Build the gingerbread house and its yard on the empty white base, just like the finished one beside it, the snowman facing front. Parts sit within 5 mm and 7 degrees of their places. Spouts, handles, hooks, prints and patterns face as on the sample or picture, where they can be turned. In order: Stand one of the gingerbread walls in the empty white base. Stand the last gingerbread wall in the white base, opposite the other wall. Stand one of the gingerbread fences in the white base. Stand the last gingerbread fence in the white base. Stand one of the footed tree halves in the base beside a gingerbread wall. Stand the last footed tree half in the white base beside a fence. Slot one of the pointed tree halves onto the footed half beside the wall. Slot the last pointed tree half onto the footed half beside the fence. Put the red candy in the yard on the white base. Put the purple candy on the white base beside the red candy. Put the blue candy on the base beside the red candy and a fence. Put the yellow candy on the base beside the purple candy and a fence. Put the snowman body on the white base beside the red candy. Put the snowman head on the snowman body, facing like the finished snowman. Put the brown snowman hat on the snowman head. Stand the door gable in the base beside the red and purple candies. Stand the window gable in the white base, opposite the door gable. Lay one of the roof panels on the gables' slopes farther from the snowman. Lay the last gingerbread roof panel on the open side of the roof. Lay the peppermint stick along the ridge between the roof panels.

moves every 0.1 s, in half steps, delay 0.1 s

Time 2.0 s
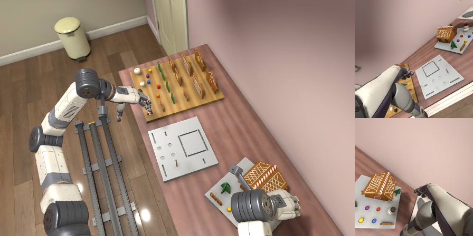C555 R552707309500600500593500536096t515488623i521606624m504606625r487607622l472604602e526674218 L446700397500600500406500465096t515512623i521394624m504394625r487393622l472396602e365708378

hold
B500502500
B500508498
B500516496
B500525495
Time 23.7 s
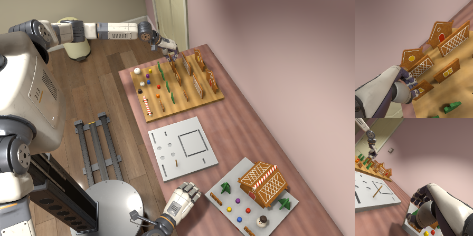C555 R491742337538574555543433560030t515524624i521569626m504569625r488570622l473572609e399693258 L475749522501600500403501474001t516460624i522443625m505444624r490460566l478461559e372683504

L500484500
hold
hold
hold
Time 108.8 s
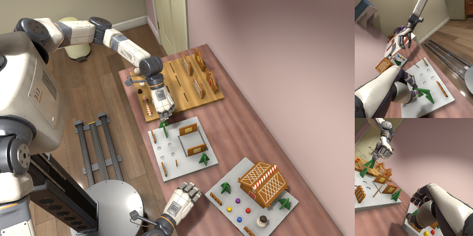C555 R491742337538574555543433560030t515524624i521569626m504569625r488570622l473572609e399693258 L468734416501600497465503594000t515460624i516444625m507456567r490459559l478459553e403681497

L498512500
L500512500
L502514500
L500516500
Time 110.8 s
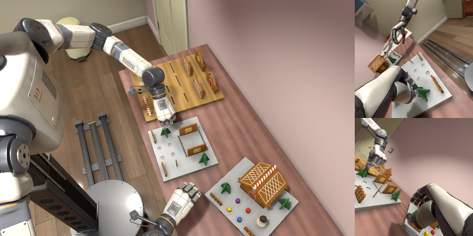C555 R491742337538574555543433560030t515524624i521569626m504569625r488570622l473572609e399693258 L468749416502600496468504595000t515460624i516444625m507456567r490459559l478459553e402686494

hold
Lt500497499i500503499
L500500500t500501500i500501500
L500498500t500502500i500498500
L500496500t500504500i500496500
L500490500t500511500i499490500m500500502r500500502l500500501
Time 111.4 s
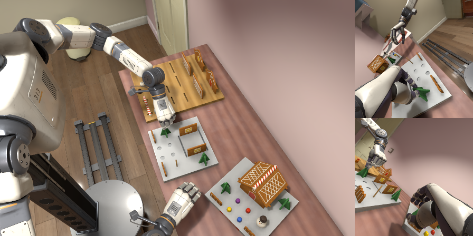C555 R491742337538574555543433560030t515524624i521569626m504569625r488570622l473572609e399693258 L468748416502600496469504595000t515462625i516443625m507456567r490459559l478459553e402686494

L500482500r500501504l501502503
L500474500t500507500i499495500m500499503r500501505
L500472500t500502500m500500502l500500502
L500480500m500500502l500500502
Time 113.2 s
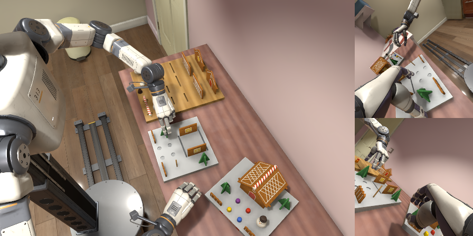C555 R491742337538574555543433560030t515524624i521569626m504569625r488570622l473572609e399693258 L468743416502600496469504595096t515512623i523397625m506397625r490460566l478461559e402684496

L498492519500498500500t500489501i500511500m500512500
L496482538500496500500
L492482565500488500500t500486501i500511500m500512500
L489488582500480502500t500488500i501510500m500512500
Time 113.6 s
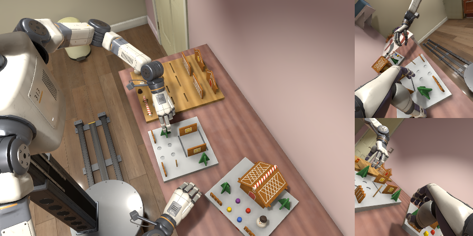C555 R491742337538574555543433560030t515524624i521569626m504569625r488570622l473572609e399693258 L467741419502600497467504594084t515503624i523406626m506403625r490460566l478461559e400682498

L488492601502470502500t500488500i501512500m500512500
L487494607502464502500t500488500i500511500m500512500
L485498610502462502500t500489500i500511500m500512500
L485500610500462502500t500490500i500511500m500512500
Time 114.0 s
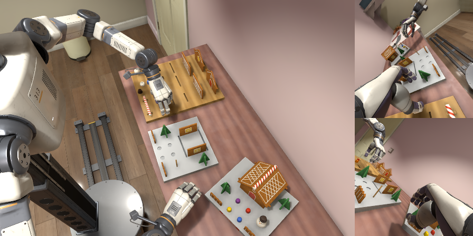C555 R491742337538574555543433560030t515524624i521569626m504569625r488570622l473572609e399693258 L465739438502600498450503587056t515489624i524419625m506417625r490460566l478461559e389675506

L485502610502462502500t500491500i500505500m500505500
L487502609502462502500t500498500i500505500m500505500
L487506609502462502500t500497500
L487512609500462502500t500498499
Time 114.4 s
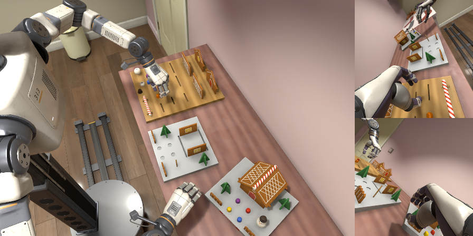C555 R491742337538574555543433560030t515524624i521569626m504569625r488570622l473572609e399693258 L462739460501600499429501571036t515479625i524428626m506427625r490460566l478461559e377665513

L488526605502466502500t500494499i500504499m500503499r500500497l501500498
L489538597502470502500t500499500i500500499m501500500r499500500l501500500
L491552570502482500500i500499500m500499500r500500501e496498501
L495558542500492500500
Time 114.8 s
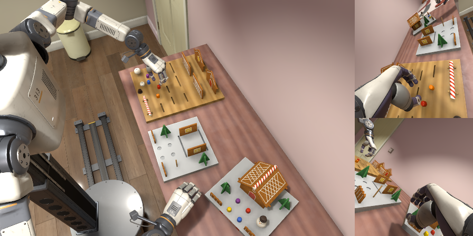C555 R491742337538574555543433560030t515524624i521569626m504569625r488570622l473572609e399693258 L459744481500600500414500552029t515475624i524432625m506431625r490460565l479461558e370658515

L498552519l500500501
L499540506
L500522500
hold
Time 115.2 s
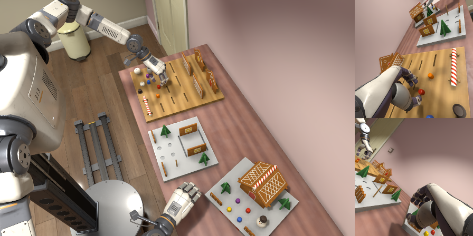C555 R491742337538574555543433560030t515524624i521569626m504569625r488570622l473572609e399693258 L458754487500600500412500548032t515477624i524430625m506429625r490460566l479461560e371662514

hold
L500500500
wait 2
L500512500t500495500i500505500m500505500
L500524500
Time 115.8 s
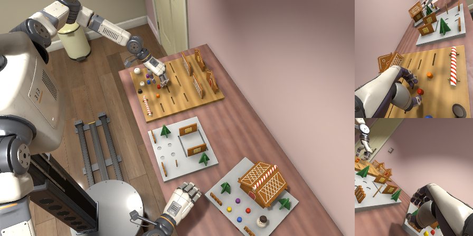C555 R491742337538574555543433560030t515524624i521569626m504569625r488570622l473572609e399693258 L458755487500600500413500548032t515477624i524430625m506429625r490460566l479461560e371662514

L498530500t500495500i500505500m500505500
L500524500t500496500i500505500m500505500
L500514500t500496500i500505500m500505500
Lt500496500i500505500m500505500
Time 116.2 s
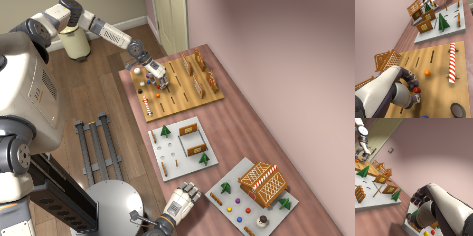C555 R491742337538574555543433560030t515524624i521569626m504569625r488570622l473572609e399693258 L458760487500600500413500548019t515471624i524436626m506436625r490460566l479461560e372666513

Lt500496500i500506500m500505500
Lt500496500i500505500m500505500
Lt500501500i500506500m500505500
Lt500496499i499502499m500501499r500500499
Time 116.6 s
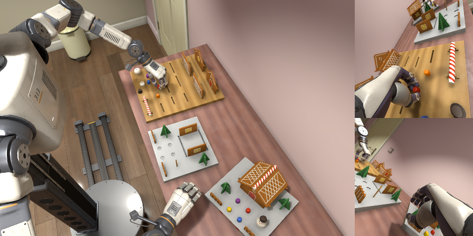C555 R491742337538574555543433560030t515524624i521569626m504569625r488570622l473572609e399693258 L458760487500600500413500548012t515468625i524442626m506441626r490460566l479461560e372666512

Lt501491497i499503498m500502498r500500497l500500498
L500492500
L500478500t501490498i499504499m500503499r500500497l501500497
L500464500t501492498m500504499r500500497
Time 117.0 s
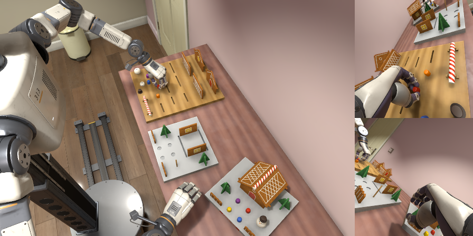C555 R491742337538574555543433560030t515524624i521569626m504569625r488570622l473572609e399693258 L458760487500600500413500549010t515467624i524442625m506441625r490460564l479461558e372666513

L500460500l501500497
L500468500r500500497
L500482500
Lr500499497l500500498
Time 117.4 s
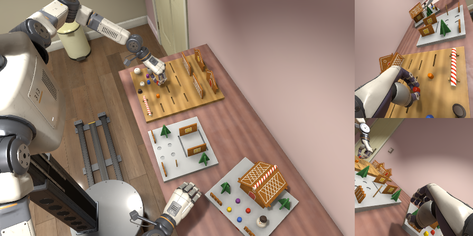C555 R491742337538574555543433560030t515524624i521569626m504569625r488570622l473572609e399693258 L458753487500600500413500548010t515467624i524442626m506441626r491460561l479461555e371661514

hold
hold
L501480496r499499499l500499499
L503458487
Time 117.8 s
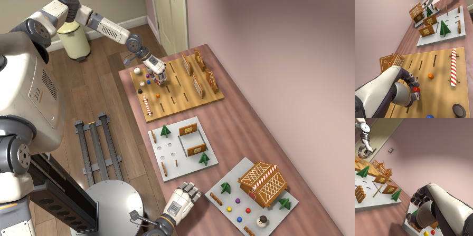C555 R491742337538574555543433560030t515524624i521569626m504569625r488570622l473572609e399693258 L458752487500600500413500548010t515467624i524442626m506441626r491459558l479461553e371661514

L508440463
L511440438
L516450413500502500500
L519466400
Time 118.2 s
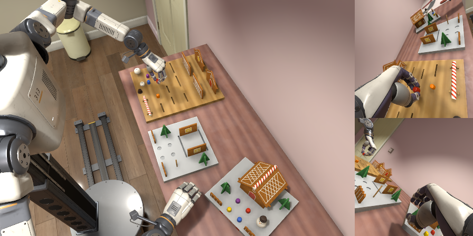C555 R491742337538574555543433560030t515524624i521569626m504569625r488570622l473572609e399693258 L460741478500600500413500549010t515467624i524442626m506441626r490459558l479460553e370657515

L521482389
L521490389498502500500
L520496387
L520498387500502500500
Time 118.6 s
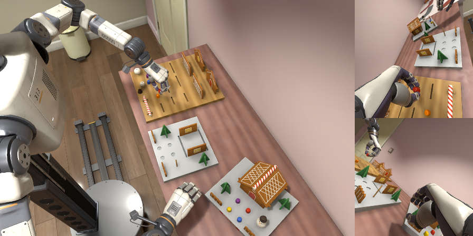C555 R491742337538574555543433560030t515524624i521569626m504569625r488570622l473572609e399693258 L464738456500600500413500550010t515467624i524442626m506441626r490459558l479460553e376665512

L520500385500502500500e556566459
L520500387
L521500389500502500500
L520502385
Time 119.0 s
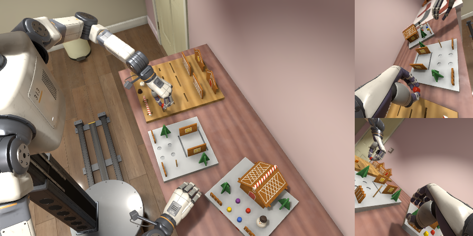C555 R491742337538574555543433560030t515524624i521569626m504569625r488570622l473572609e399692258 L468737434500600500414500551010t515467624i524442626m506441626r490459558l479460553e387679505

L520502387500502500500
L520504387500502500500
L519510389
L519520389500502500500
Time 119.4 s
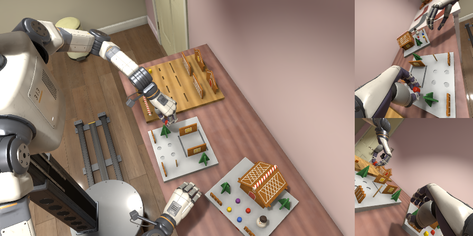C555 R491742337538574555543433560030t515524624i521569626m504569625r488570622l473572609e399693258 L473738411499600500415500552010t515467624i524442626m506441626r490459558l479460553e399691491

L516538398e544540421
L515554411500502500500
L511566438
R500500500 L504570464
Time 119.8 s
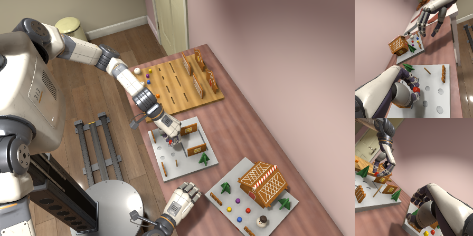C555 R491742337538574555543433560030t515524624i521569626m504569625r488570622l473572609e399693258 L476746391499600500415499553010t515467624i524442626m506441626r490459558l479460553e409700475

L502558489
L500542498
L500522502
hold
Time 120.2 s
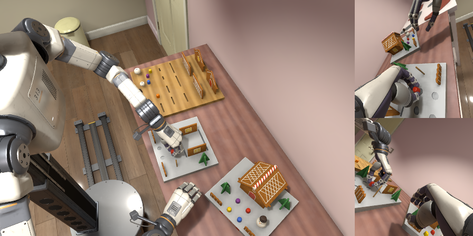C555 R491742337538574555543433560030t515524624i521569626m504569625r488570622l473572609e399693258 L477757389499600500415499553010t515467624i524442626m506441626r490459558l479460553e408704469

L500502500
hold
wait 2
L500506500498500500500
L500512500
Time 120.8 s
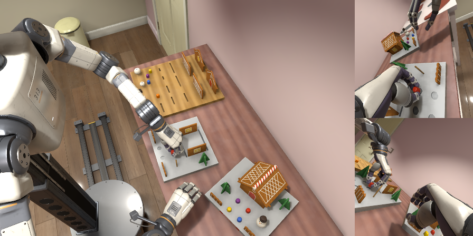C555 R491742337538574555543433560030t515524624i521569626m504569625r488570622l473572609e399693258 L476758389499600500415499553010t515467624i524442626m506441626r490459558l479460553e407704469

L500514500498500500500
L500512500
L500512500
L500510500
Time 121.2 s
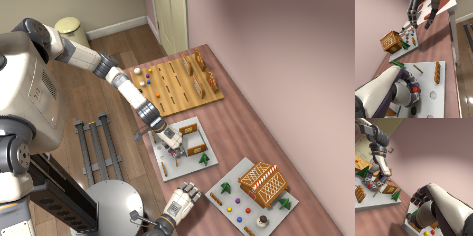C555 R491742337538574555543433560030t515524624i521569626m504569625r488570622l473572609e399693258 L476760389499600499415500553010t515467624i524442626m506441626r490459558l479460553e407705468

L500506500
L500504500
hold
hold
L500502500t501496499i500502499m500502499
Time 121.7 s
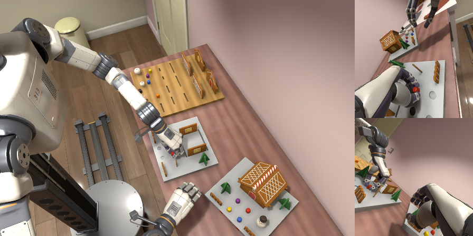C555 R491742337538574555543433560030t515524624i521569626m504569625r488570622l473572609e399693258 L477761388499600499415500553010t515467624i524442626m506442625r490459558l479460553e407705468

Lt500499500i500499500m500499500
L500500500t500502500i500498500m500498500
L500496500t500504500i500496500m500496500
L500484500t500511500i500488500m500489500r500500502l500500502
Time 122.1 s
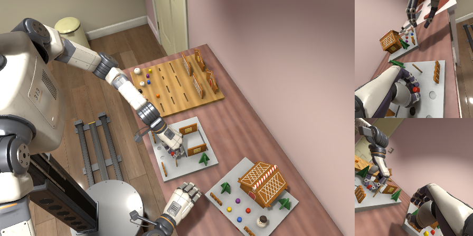C555 R491742337538574555543433560030t515524624i521569626m504569625r488570622l473572609e399693258 L476761388499600499415500553013t515468625i524441626m506440626r490459558l479460553e407705468

L500466502t500509500i500488500m500489500l500500503
L498444511t500505500i500492500r500501506l500501503
L493428524m500498500l500500503
L485426552r500501505l500500502
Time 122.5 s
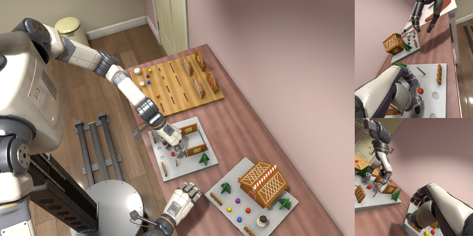C555 R491742337538574555543433560030t515524624i521569626m504569625r488570622l473572609e399693258 L476753390499600499415500553033t515477625i524429626m506429625r490460562l478460556e407704470

L478436579r500500502e480458578
L473454602i500501500r500500502l500500502
L469470611500498500500
L468488614
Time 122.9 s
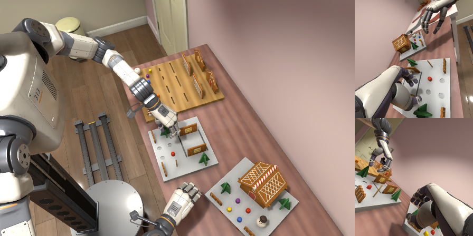C555 R491742337538574555543433560030t515524624i521569626m504569625r488570622l473572609e399693258 L472741406499600499415500553032t515477625i524430626m506430625r490460566l478460558e403696484

L467496612l501501501
L468500614
L468500614500498500500
L468500616
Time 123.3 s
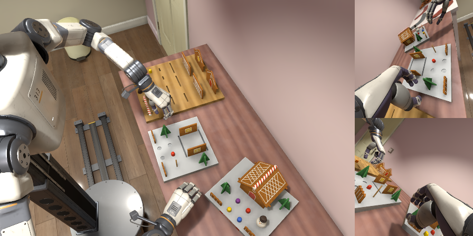C555 R491742337538574555543433560030t515524624i521569626m504569625r488570622l473572609e399693258 L465740429500600499415500552032t515477625i524430626m506430625r490460566l479461559e390685500

L470502613502498500500
L468502616
L468502616500498502500
L468500616
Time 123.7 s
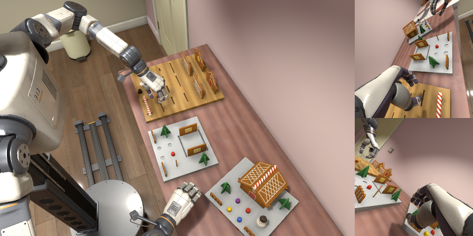C555 R491742337538574555543433560030t515524624i521569626m504569625r488570622l473572609e399693258 L458740452500600500414500551032t515477625i524430626m506430625r490460566l479461559e377669511

L470500613500498500500
L468500614
L468502614500498500500
L468504614500498500500
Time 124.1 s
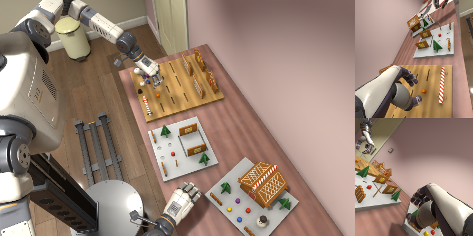C555 R491742337538574555543433560030t515524624i521569626m504569625r488570622l473572609e399693258 L452740475500600500413500550032t515477625i524430626m506430625r490460566l479461559e367653516

L470508613
L469518611502498500500
L470530607
L477546581
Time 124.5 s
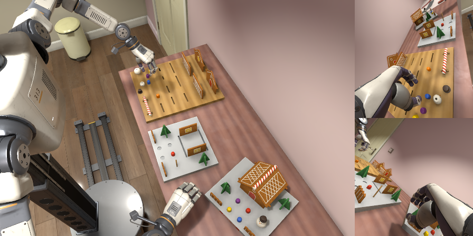C555 R491742337538574555543433560030t515524624i521569626m504569625r488570622l473572609e399693258 L445743497500600500413500548032t515477625i524430626m506430625r490460566l479461559e362644517

L485558552
L493556524
L498542509
L500522500
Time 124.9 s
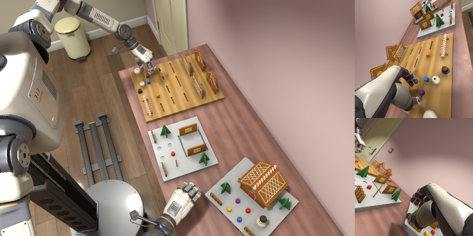C555 R491742337538574555543433560030t515524624i521569626m504569625r488570622l473572609e399693258 L443753507500600500413500549032t515477625i524430626m506430625r490460566l479461559e363649516

hold
L500500498500500500500
L500500500
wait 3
L502512500t500494500i500506500m500505500
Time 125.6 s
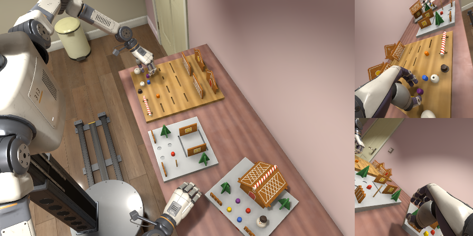C555 R491742337538574555543433560030t515524624i521569626m504569625r488570622l473572609e399693258 L443755507500600500413500549032t515477625i524430626m506430625r490460566l479461559e364652516

L502524500
L502530500i500507500m500505500
L500524502t500495500i500507500m500505500
L500514502t500496500i500506500m500505500
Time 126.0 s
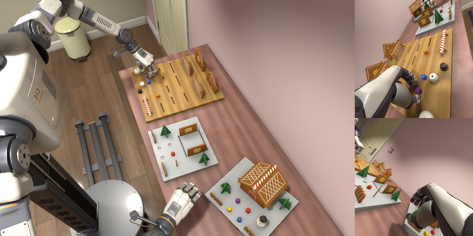C555 R491742337538574555543433560030t515524624i521569626m504569625r488570622l473572609e399693258 L443759507500600500413500549021t515471625i524436626m506434625r490460566l479461559e364655515

Lt500496500i500507500m500505500
Li500507500m500506500
Lt500500499i499502499m500505500
Lm500506500
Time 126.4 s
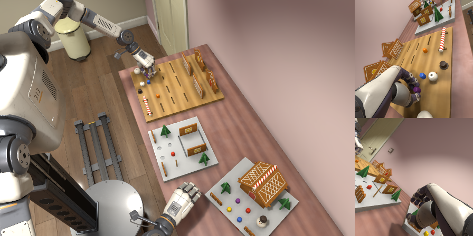C555 R491742337538574555543433560030t515524624i521569626m504569625r488570622l473572609e399693258 L443760507500600500413500549013t515469625i525442627m506441626r490460566l479461559e365656515

Lm500506500
Lt501498500i500502500m500501500
L500492500t501493499i500504499m500501498r500500499l500500499
L500478500r500500497l500500497
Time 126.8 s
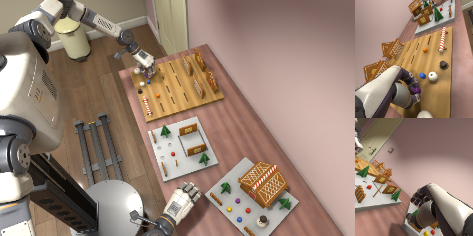C555 R491742337538574555543433560030t515524624i521569626m504569625r488570622l473572609e399693258 L443760507500600500413500549012t515471624i524442626m506446626r490460566l479461559e365656515

L500464500i499505499m500502499
L500460500r500500497
L500468500m500503499r500500497l501499498
L500482500
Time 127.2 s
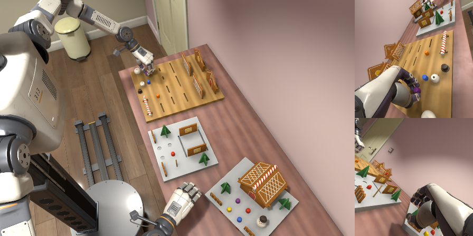C555 R491742337538574555543433560030t515524624i521569626m504569625r488570622l473572609e399693258 L443755507500600500413500549010t515469624i524443626m506445626r490460563l478461557e364652516

hold
Lt500493498r500499498l500499499
hold
Ll500500499
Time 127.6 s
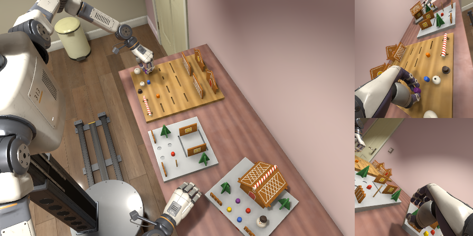C555 R491742337538574555543433560030t515524624i521569626m504569625r488570622l473572609e399693258 L443752507500600500413500549010t515469624i524443626m506445625r490460561l479460555e363650516

Lr500499499
L500496500i499505498
L499478496l500500499
L502456491t501492498
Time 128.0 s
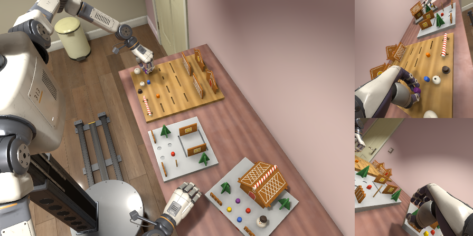C555 R491742337538574555543433560030t515524624i521569626m504569625r488570622l473572609e399693258 L443752507500600500413500549010t514469624i524444626m506445625r490459559l479460554e363650516

L508438472r499499499
L515432446
L523446417500498500500
L529468397498496500500r500500499
